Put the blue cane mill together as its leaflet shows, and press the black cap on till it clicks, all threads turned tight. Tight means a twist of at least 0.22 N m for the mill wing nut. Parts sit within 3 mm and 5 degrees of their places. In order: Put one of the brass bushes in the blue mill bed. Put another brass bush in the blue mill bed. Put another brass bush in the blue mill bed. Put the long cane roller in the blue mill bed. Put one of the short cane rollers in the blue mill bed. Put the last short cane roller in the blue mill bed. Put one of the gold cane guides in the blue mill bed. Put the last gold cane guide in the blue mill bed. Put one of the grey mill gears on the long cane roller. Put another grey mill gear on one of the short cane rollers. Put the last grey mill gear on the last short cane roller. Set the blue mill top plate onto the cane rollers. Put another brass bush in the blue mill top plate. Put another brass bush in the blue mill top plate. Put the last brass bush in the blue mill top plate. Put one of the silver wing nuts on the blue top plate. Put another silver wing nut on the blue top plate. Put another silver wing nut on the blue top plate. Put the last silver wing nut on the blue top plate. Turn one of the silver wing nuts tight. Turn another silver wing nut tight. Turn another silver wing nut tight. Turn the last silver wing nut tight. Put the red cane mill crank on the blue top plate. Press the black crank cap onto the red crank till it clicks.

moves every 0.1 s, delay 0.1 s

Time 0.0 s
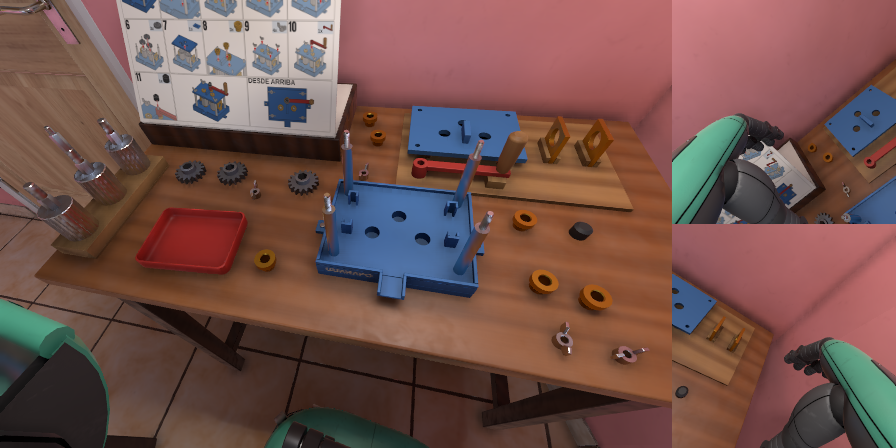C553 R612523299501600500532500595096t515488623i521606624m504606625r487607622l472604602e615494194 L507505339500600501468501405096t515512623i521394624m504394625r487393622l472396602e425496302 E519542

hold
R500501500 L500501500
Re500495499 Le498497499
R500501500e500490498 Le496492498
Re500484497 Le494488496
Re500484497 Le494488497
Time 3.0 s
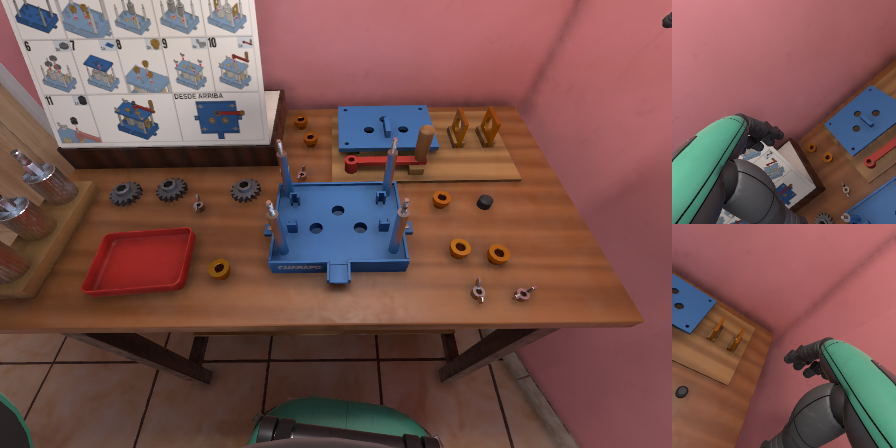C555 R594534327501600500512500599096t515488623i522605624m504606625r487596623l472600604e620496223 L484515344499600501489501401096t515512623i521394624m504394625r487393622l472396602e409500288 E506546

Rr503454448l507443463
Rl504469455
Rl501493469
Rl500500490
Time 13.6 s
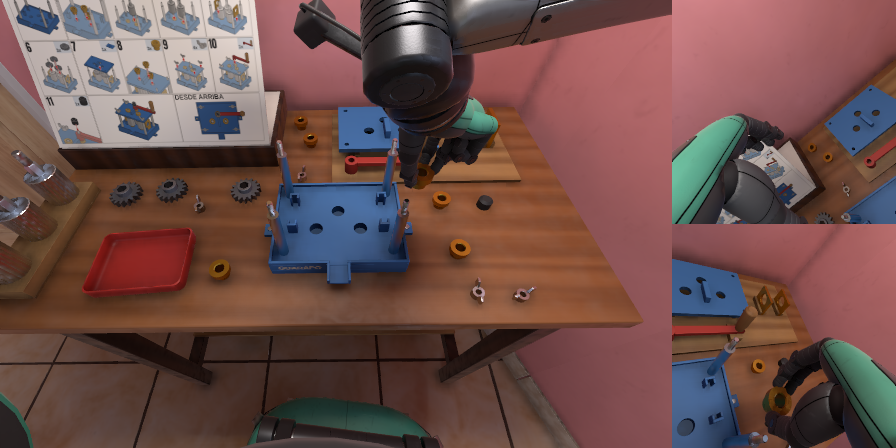C555 R527566317502600502571497570024t516527624i523566625m506566625r490543556l478542551e586499278 L484515344499600501489501401096t515512623i521394624m504394625r487393622l472396602e409500288 E506546

R467529505501492501500e474514516
R483542503501496501500e481520514
R495548501e489523512
R500546500e495527510
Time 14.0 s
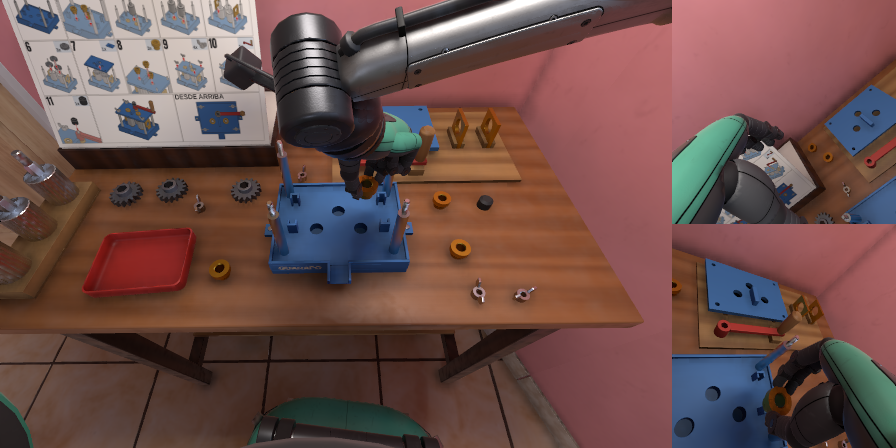C555 R510573320502600502561497579024t516527624i524566625m506566625r490543556l478542551e574504285 L484515344499600501489501401096t515512623i521394624m504394625r487393622l472396602e409500288 E506546

R501539499
R501530500
R500516500
hold
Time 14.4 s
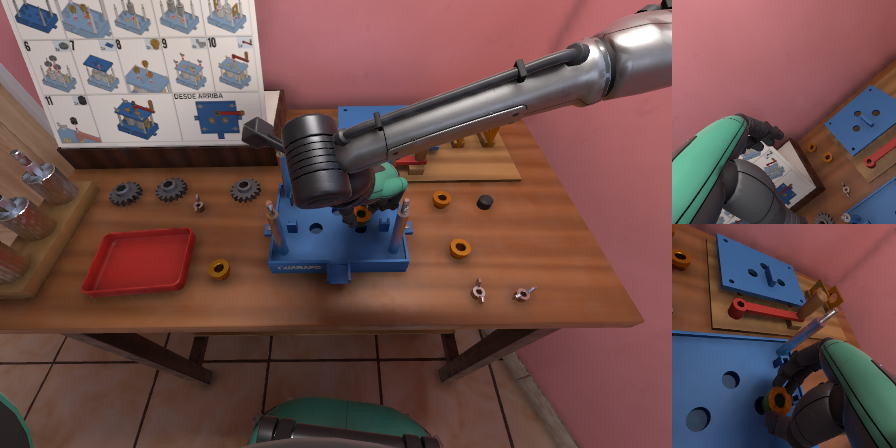C555 R509592320502600503560497580024t516527624i524566625m506566625r490543556l478542551e571513288 L484515344499600501489501401096t515512623i521394624m504394625r487393622l472396602e409500288 E506546

R500500499
hold
R501500500
R501502501500500499500
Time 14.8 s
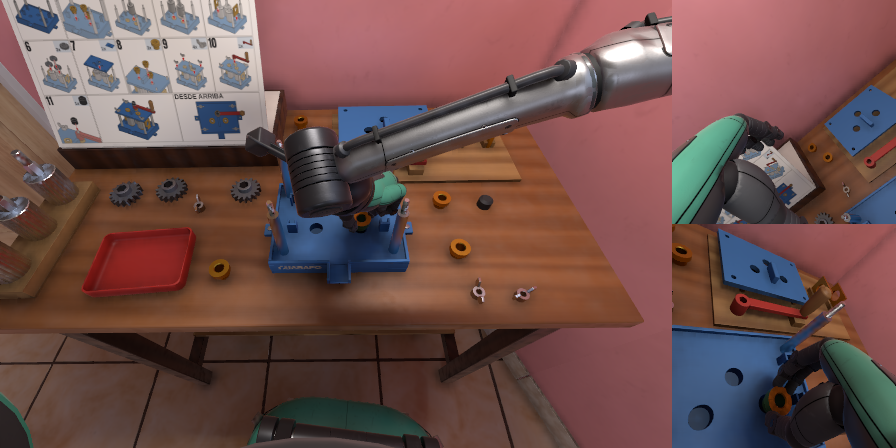C555 R509594320501600503560497580024t516527624i524566625m506566625r490543556l478542551e571514289 L484515344499600501489501401096t515512623i521394624m504394625r487393622l472396602e409500288 E506546

R501505502499500498500
R500507501
R500508501
R500508500
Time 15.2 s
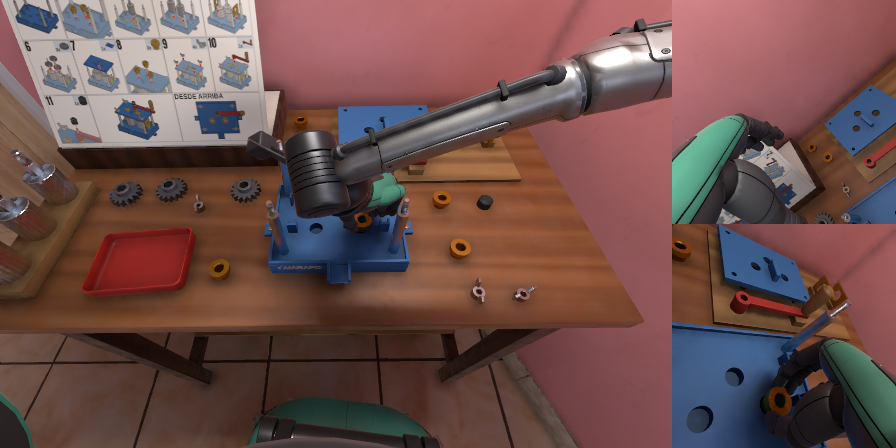C555 R509596320503600502560497580024t516527624i524566625m506566625r490543556l478542551e570515289 L484515344499600501489501401096t515512623i521394624m504394625r487393622l472396602e409500288 E506546

R500508499
hold
R500501500
hold
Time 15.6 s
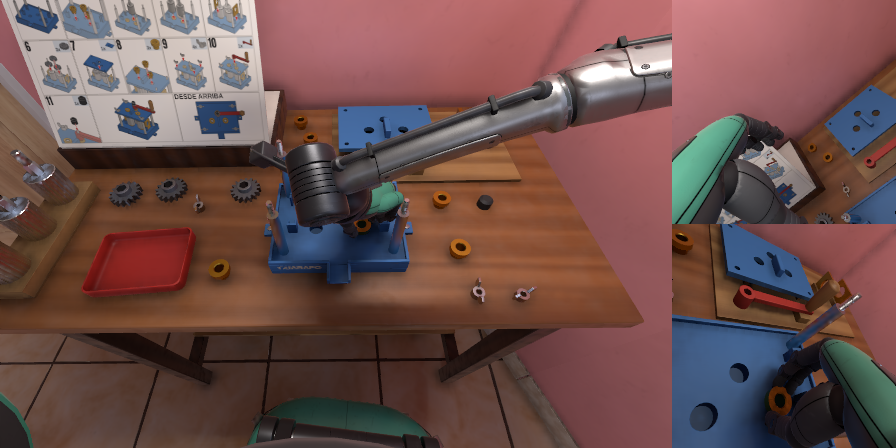C555 R509599320503600502560497580024t516527624i524566625m506566625r490543556l478542551e570517290 L484515344499600501489501401096t515512623i521394624m504394625r487393622l472396602e409500288 E506546

hold
Rt500512497i500495499m499492497
Rt500504499i500498500m500497499
Rt500499500i500501500m500501500
Rt500499500i499501500
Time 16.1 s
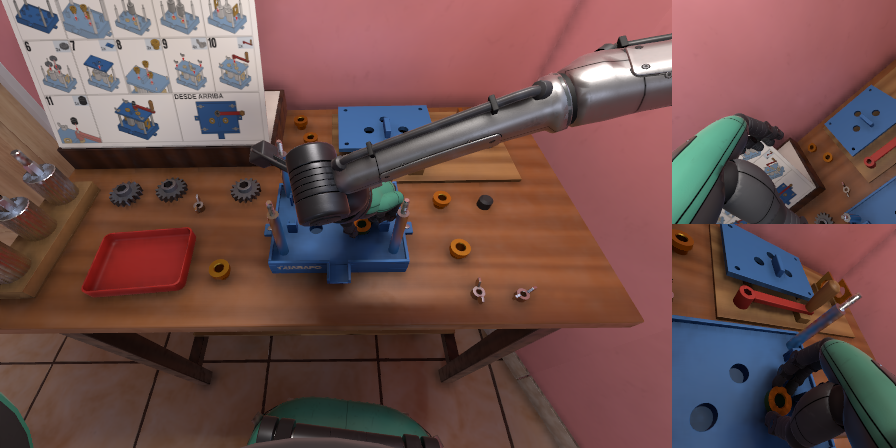C555 R509599320503600502560497580024t516527624i524566625m506566625r490543556l478542551e570517290 L484515344499600501489501401096t515512623i521394624m504394625r487393622l472396602e409500288 E506546

Rt500498500i500502500m500502500
Rt500498500i500502500m500502500
Rt500494500i500506500m500507500r500499501l500499501
Rt500494500i500505500m500505500r500497503
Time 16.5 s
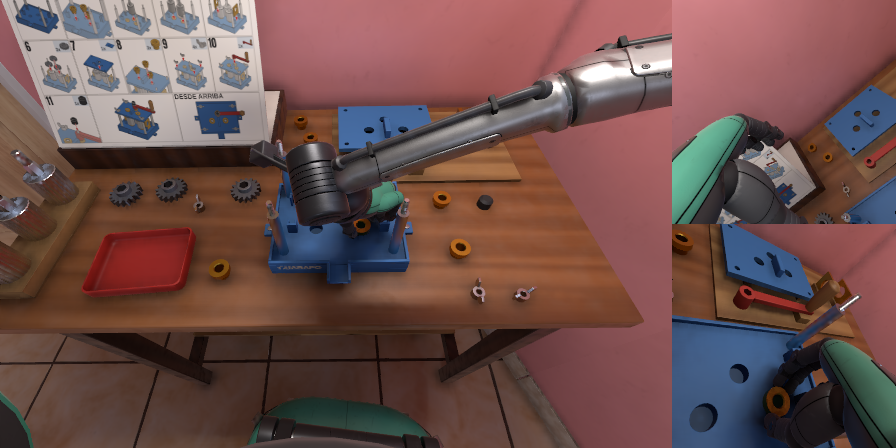C555 R509599320503600502560497580029t516524624i524568625m506568626r490543556l478542551e570517290 L484515344499600501489501401096t515512623i521394624m504394625r487393622l472396602e409500288 E506546

Rt499494500r500498506l501498505
Rr500499504l501499504
R500498499t499496500i500502500m500502500r500500503l501498504
R500490499i500502500r500500502l501499503
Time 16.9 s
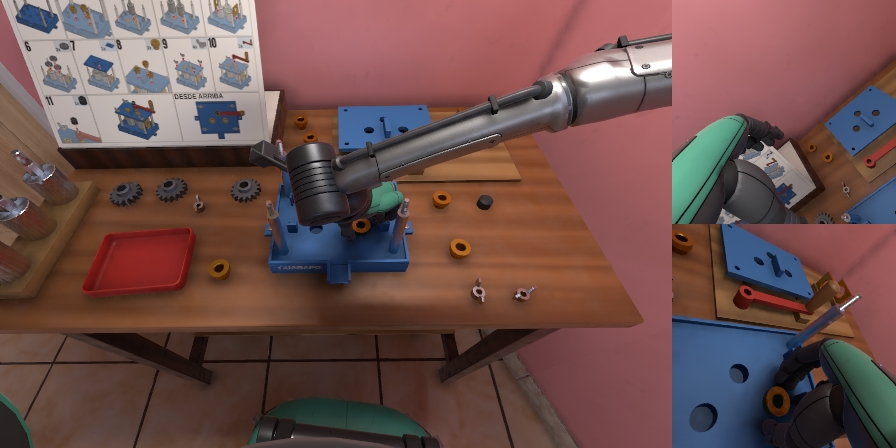C555 R509599320503600502560497580041t515518624i524573625m506574626r490540561l479540555e570517290 L484515344499600501489501401096t515512623i521394624m504394625r487393622l472396602e409500288 E506546

R500479500t500499500r500500502
R500467500t500502500i500501500r500500502l500500502e504482495
R501458500r500500502e505478493
R501451500r500500502e508475491 Le500500500
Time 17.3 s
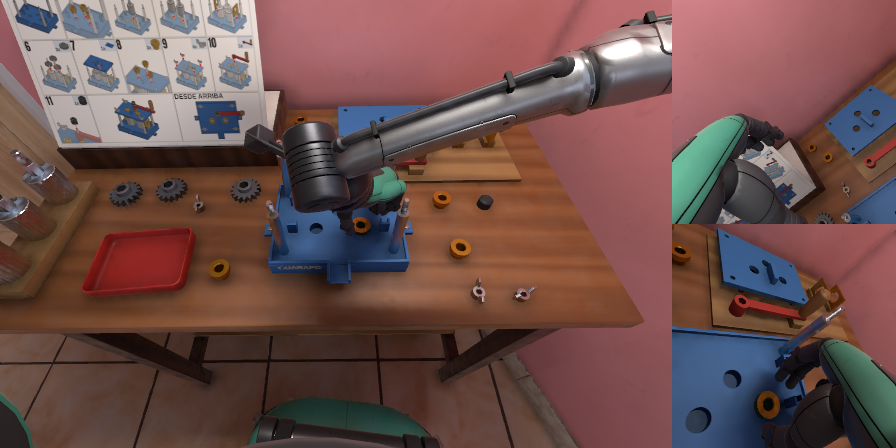C555 R509591320503600502560497580044t515516624i524575625m506576626r490540564l479538558e571512288 L484515344499600501489501401096t515512623i521394624m504394625r487393622l472396602e409500288 E506546

R502448501r500500502l500501501e508477490
R510453508e513481489
R520462517500499500500e521485487
R531477527
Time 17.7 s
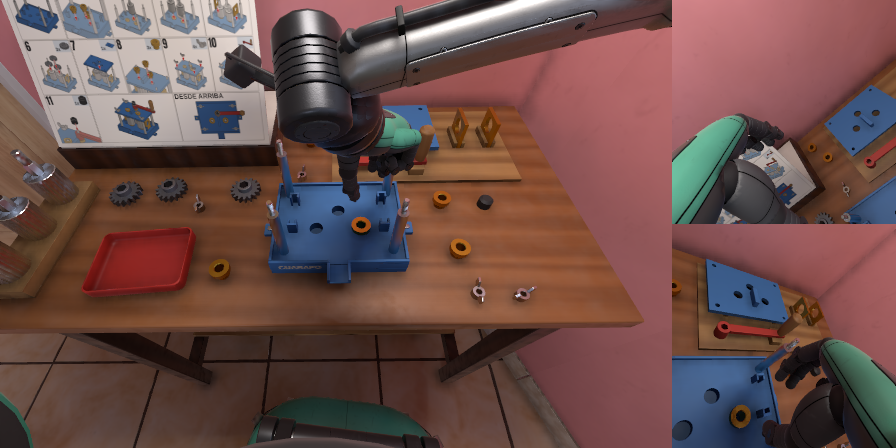C555 R510573321503600502560497580043t515518624i524576625m506576626r490540566l479539559e575503284 L484515344499600501489501401096t515512623i521394624m504394625r487393622l472396602e409500288 E506546

R538490533
R541499535500499500500
R541503535
R541506535501499501500e523508490
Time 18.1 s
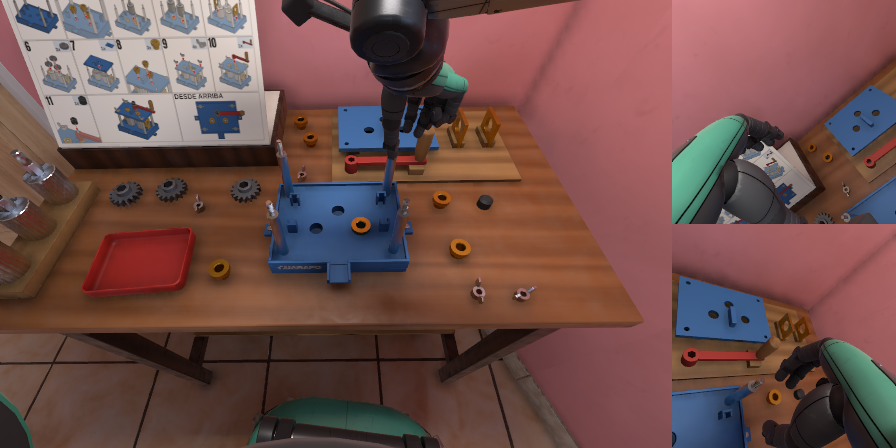C555 R523565332503600502560497580043t515518624i524576625m506576626r490540566l479539560e587503279 L484515344499600501489501401096t515512623i521394624m504394625r487393622l472396602e409500288 E506546

R541507535501499501500e519507491
R541508535e516509493
R541510535501499500500e514510494
R540511535e512512496
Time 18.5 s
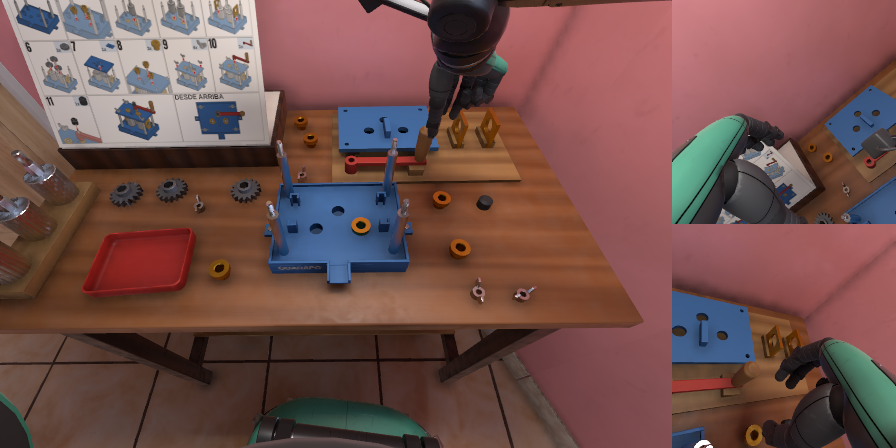C555 R542568348502600502558497581043t515518624i524576625m506576626r490540566l479539560e595507276 L484515344499600501489501401096t515512623i521394624m504394625r487393622l472396602e409500288 E506546

R540512535501499500500e508510498
R540512535501499501500
R539514534501499501500
R537514532501499500500
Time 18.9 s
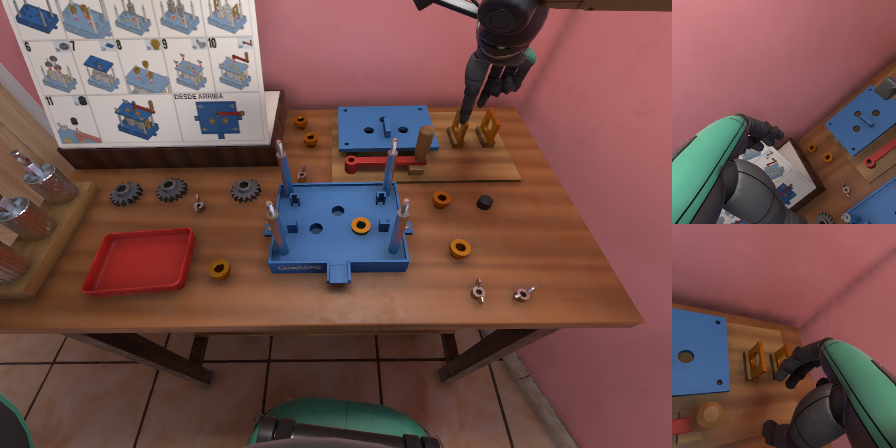C555 R559573362502600502557498582043t515518624i524576625m506576626r490540566l479539560e598511275 L484515344499600501489501401096t515512623i521394624m504394625r487393622l472396602e409500288 E506546

R533514529501499500500
R526513523
R519511517
R510506510
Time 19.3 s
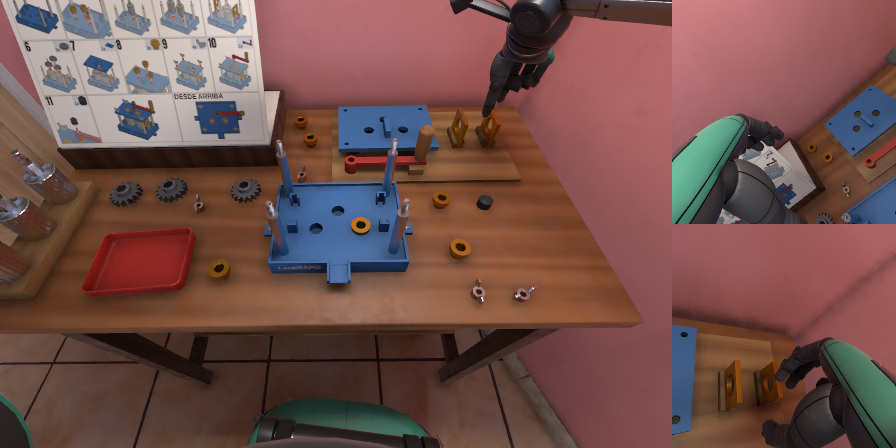C555 R573579374501600502556498583043t515518624i524576625m506576626r490540566l479539560e598517277 L484515344499600501489501401096t515512623i521394624m504394625r487393622l472396602e409500288 E506546

R503502503501500500500
hold
hold
R500500500
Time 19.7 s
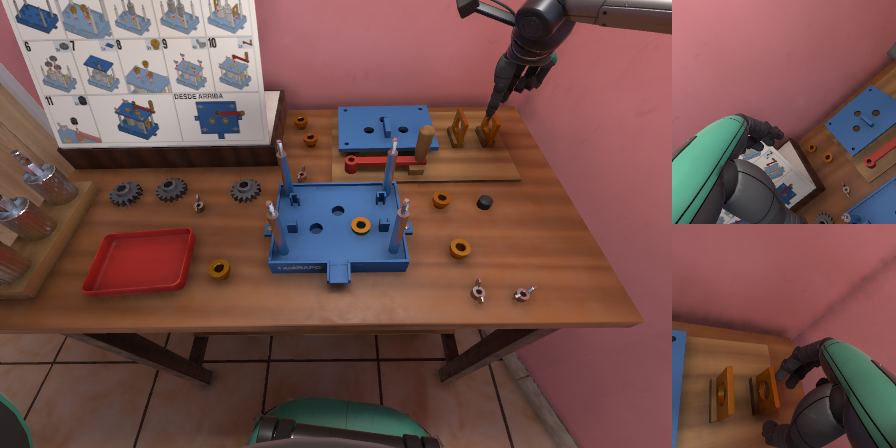C555 R576581376501600502556497583043t515518624i524576625m506576626r490540566l479539560e597518277 L484515344499600501489501401096t515512623i521394624m504394625r487393622l472396602e409500288 E506546

hold
B499503504
B497511515
B494523531
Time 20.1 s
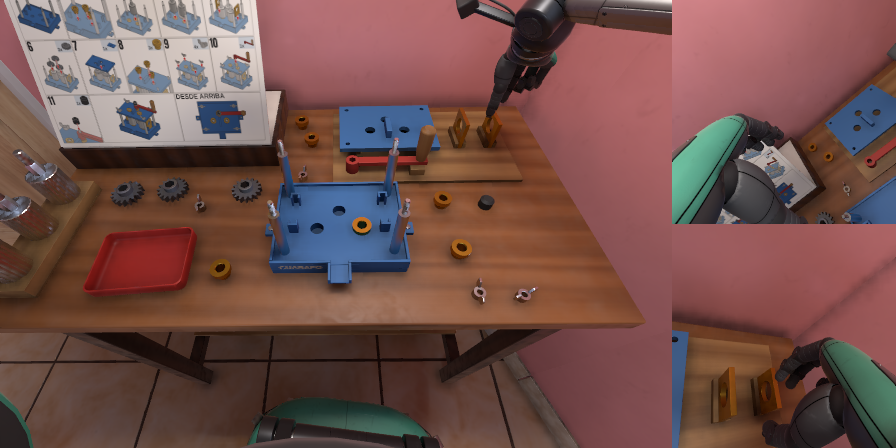C555 R576581376501600503556497583043t515518624i524576625m506576626r490540566l479539560e597518277 L484515344499600501489501401096t515512623i521394624m504394625r487393622l472396602e408500288 E506546

B491535545
B488544556
B486548563
B486547564
